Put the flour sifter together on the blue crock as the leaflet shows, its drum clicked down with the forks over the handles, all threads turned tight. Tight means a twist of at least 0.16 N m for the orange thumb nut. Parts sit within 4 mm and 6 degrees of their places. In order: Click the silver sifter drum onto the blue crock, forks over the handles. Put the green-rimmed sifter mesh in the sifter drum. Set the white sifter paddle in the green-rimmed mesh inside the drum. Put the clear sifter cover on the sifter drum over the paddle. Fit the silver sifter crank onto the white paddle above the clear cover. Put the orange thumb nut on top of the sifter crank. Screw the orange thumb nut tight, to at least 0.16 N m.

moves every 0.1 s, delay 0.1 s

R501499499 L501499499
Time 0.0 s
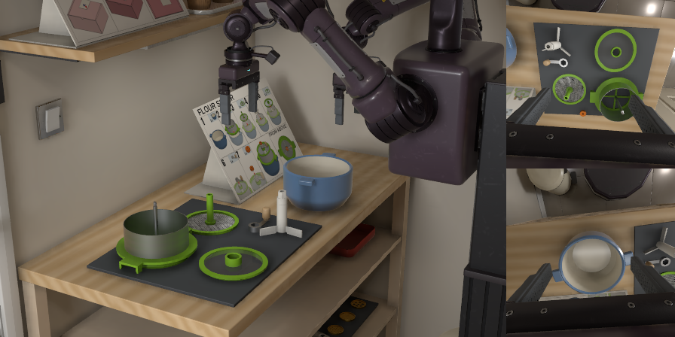C521 R566666791500600500449500414110e636574809 L493644725500600500449500414110e523565654

R501497499 L501497499
R501491499e497491500 L501492498e499493502
R501484499e497483500 L501484498e499484502
R501477498e497478500 L501477499e499479503
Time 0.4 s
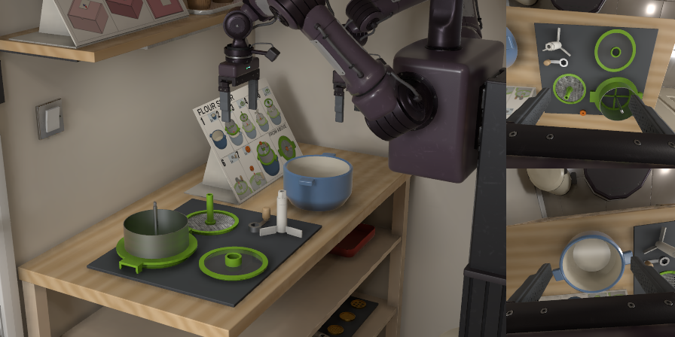C521 R566663792500600499449500414110e637573808 L493642725500600500449500414110e523564654

R501473498e498477499 L501473499e501478503
R500474499e498477498 L501475498e501479503
R500478499e497479499 L501479498e500481503
R501481499e497480500 L500481499e499481503
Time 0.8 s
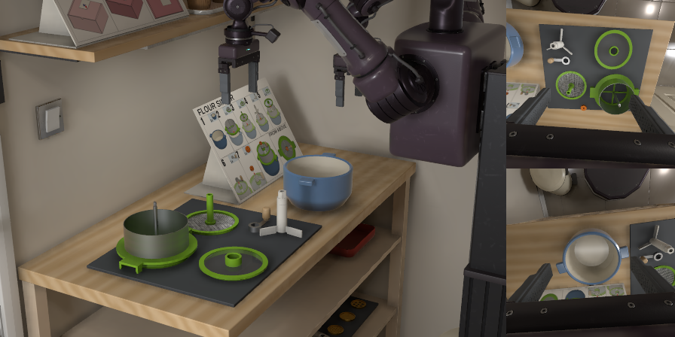C521 R566651791500600500449500414110e637561808 L493630725500600500449500414110e523552654

R501480499e497480500 L500479499e499480503
R501480499e497480500 L501480499e499481502
R501480498e497480500 L501481499e499481502
R501483498e496481501 L501483498e498482502
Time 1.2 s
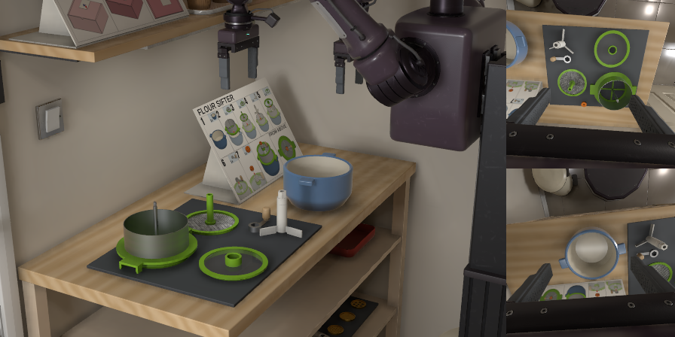C521 R566644791500600499449500414110e637554808 L493622725500600500449500414110e523545654

R501488499e495484502 L501488498e497485502
R501495499
hold
hold
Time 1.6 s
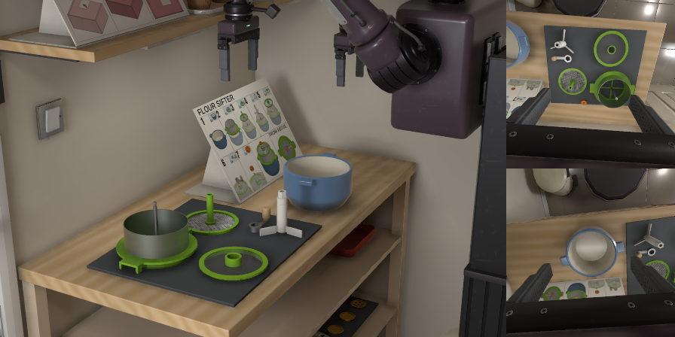C521 R566640791500600499449500414110e636548809 L493619725500600500449500414110e523539654

L501498499
hold
B500502500
B497509501
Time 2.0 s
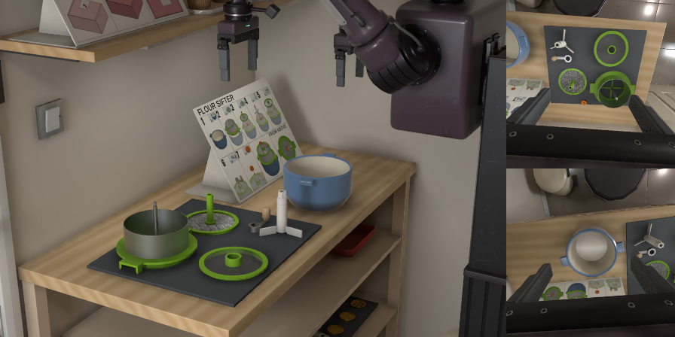C521 R566640791500600499449500414110e636548809 L493618725500600500449500414110e523539654

B494522501
B491535502
B488546503
B486552503
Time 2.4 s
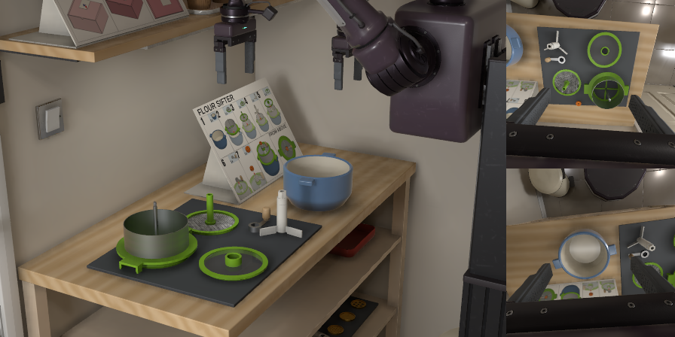C521 R562640778500600499449499414110e631548795 L489618711500600499449499414110e519539639

B485554503
B486551503
B488545502
B491535502
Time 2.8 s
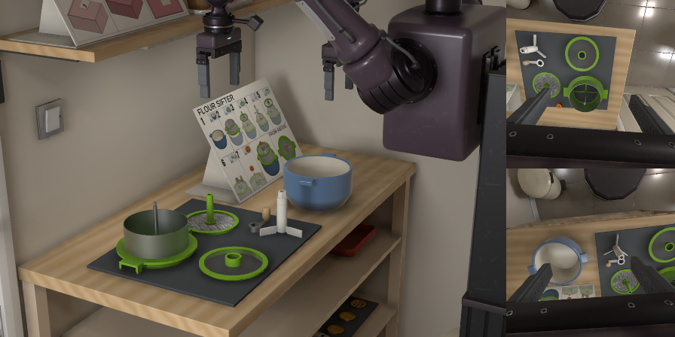C521 R554639755500600500450500413110e626548777 L482618687500600500450501413110e514539621

B494522501
B498509501
B502506508
B506513523
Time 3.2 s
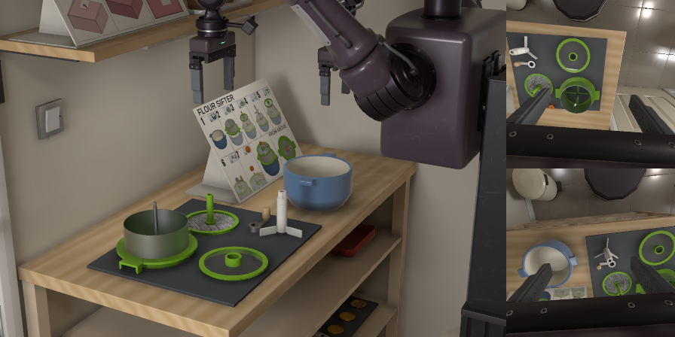C521 R552640747500600500450500413110e623548767 L480618679500600500450500413110e512539611

B509524538
B512533551
B514540561
B515544568
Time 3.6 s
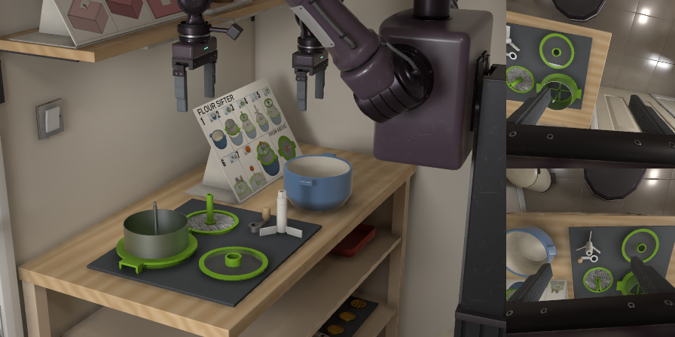C521 R531640734500600499462499408110e602548761 L469618658500600499462499408110e509539594

B515545570
B514543567
B513539561
B512533553
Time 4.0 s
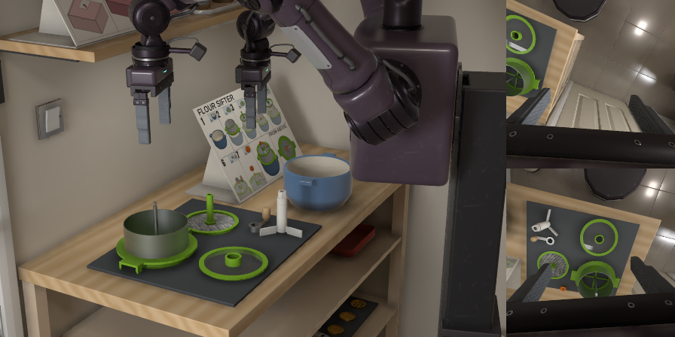C521 R500640700501600500482500402110e565548745 L455619613500600500482500402110e508539561

B509525541
B506516526
B503507511
hold
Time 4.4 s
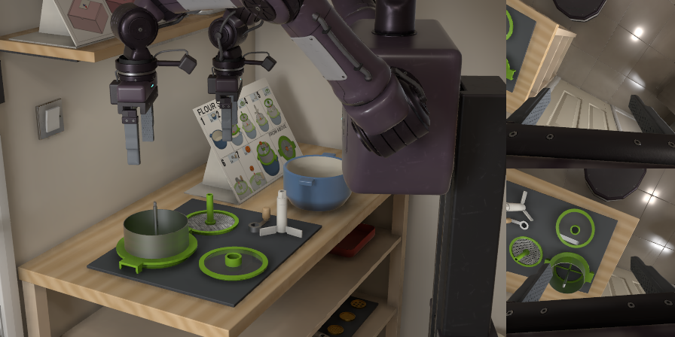C521 R487640681501600500493500400110e544548730 L452619589500600501493501400110e511539541

hold
hold
hold
hold
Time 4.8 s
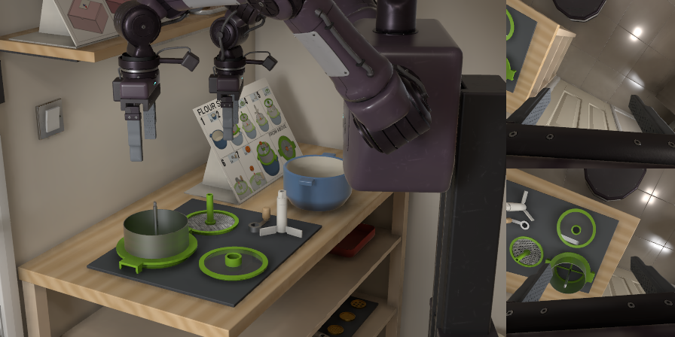C521 R489640684500600499492499400110e544548730 L453618592500600500492500400110e511539542

hold
hold
hold
hold
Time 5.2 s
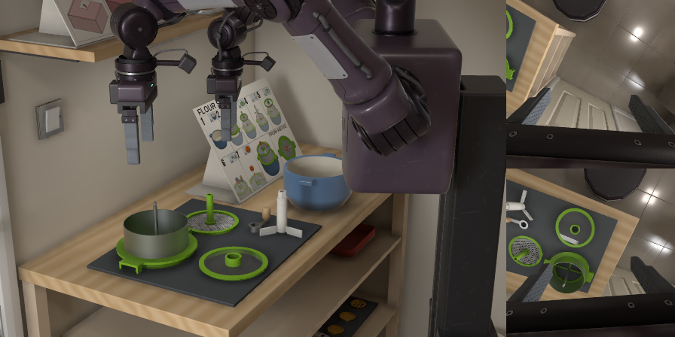C521 R488640683500600500492500400110e543548730 L452619591500600500492500400110e511539541

hold
R500499501
R498499503500499501500
R495499508500498503500
